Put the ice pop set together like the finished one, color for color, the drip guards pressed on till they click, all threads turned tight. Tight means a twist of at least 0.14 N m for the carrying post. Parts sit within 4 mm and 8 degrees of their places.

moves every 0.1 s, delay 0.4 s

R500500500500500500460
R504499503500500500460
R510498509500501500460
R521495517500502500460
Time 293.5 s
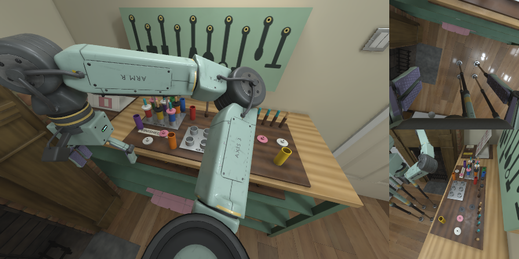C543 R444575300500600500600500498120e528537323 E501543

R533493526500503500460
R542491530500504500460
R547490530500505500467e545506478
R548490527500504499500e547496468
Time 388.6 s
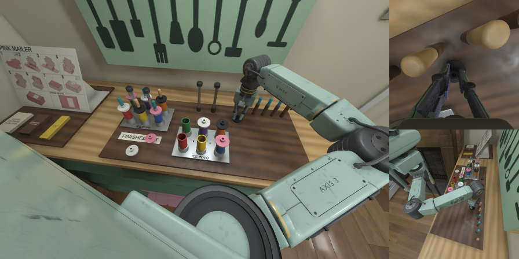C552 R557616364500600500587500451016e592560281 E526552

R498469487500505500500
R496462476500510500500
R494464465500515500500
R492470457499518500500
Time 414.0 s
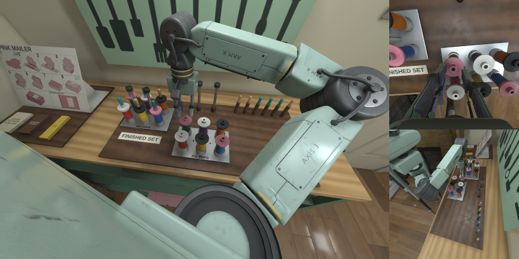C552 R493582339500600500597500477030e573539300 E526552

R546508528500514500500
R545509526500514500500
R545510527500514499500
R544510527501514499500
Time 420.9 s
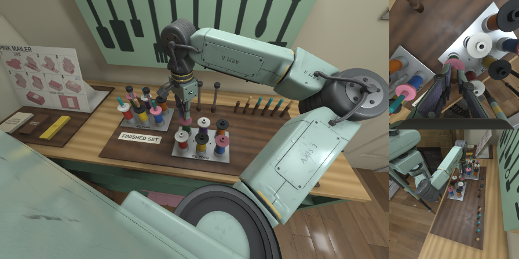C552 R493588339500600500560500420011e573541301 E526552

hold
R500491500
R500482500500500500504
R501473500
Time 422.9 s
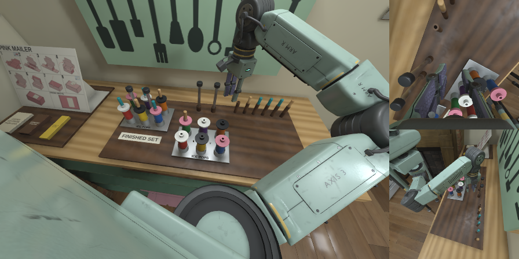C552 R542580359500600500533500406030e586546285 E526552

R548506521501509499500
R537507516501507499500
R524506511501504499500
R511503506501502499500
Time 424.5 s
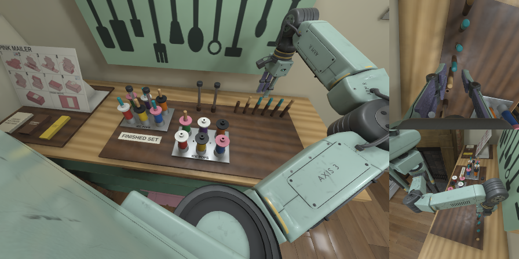C552 R581589375500600500509500400030e586548287 E526552

R500504500
hold
hold
hold
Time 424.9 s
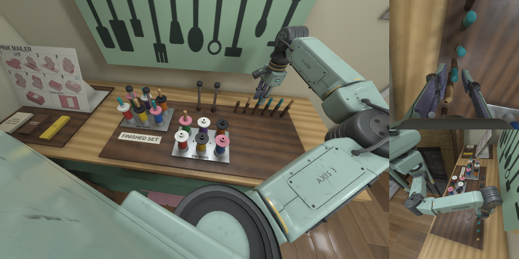C552 R581599375500600500509500400029e588553286 E526552

hold
hold
R500492500
R500482500
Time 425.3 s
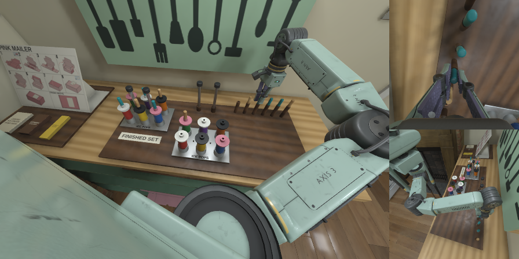C552 R581599375500600500509500400012e588553286 E526552

R500467500
R500455500
R499450500
R497450499
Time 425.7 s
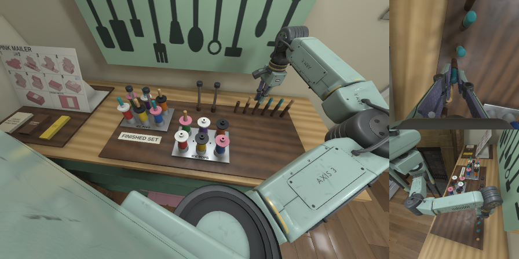C552 R581597375500600500509500400011e588553286 E526552

R487462493
R476472487
R464484480
R456492475
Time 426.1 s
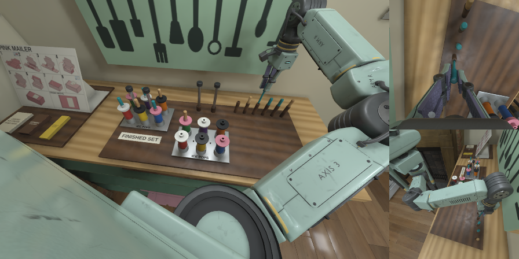C552 R581579375500600500509500400011e584545288 E526552

R451496472
R451497473
R450498473
R450498473
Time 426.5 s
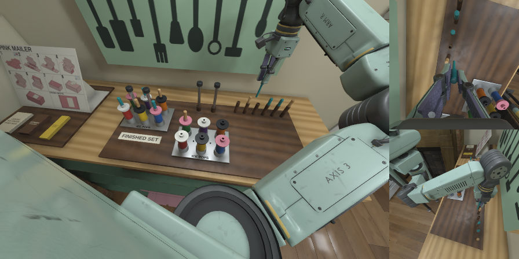C552 R569568369501600501509501400011e582538285 E526552

R451498472
R451498473499500501500
R451498473
R450498473e495496506
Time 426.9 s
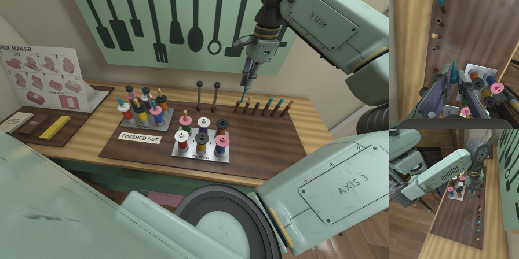C552 R549567357501600501509501400011e584534279 E526552

R451500473e496502513
R455502476e494500513
R468505483
R480507489
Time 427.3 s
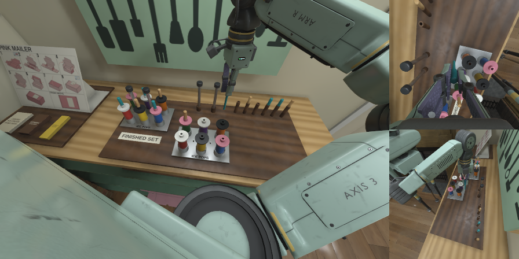C552 R529566346501600500509500400011e582530277 E526552

R491506495
hold
hold
hold
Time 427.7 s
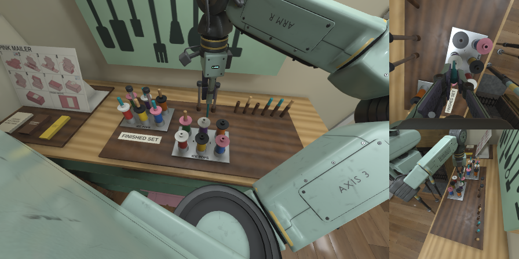C552 R513567337501600500509500400011e580530281 E526552

R500503501
R500507501
R500514501
R500521500
R500531500
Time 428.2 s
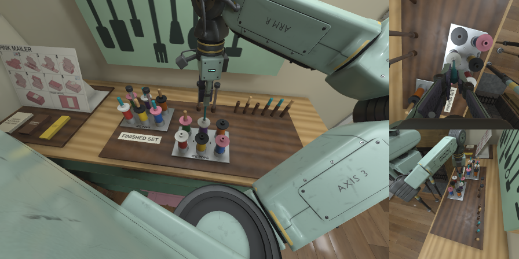C552 R511568336500600500509500400011e579530282 E526552

R500538500
R500534500
R501522500
R501511500
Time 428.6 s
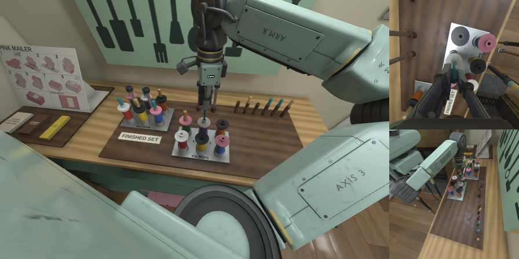C552 R511574337500600500509500400011e581532282 E526552

R500505500500500500515
hold
R500502500
hold
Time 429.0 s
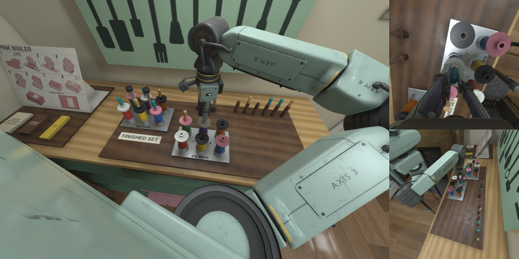C552 R511587337500600500509500400011e583537283 E526552

hold
R500499500
hold
hold
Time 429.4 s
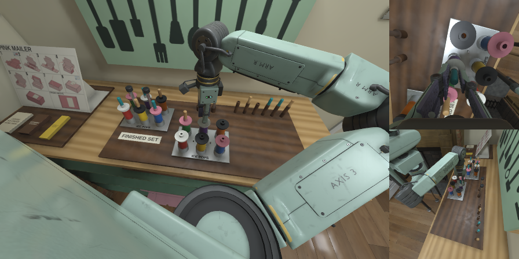C552 R511588337500600500509500400023e583538283 E526552

hold
R500492500
R500482500500500500504
R501472500
R503469502
R512477509
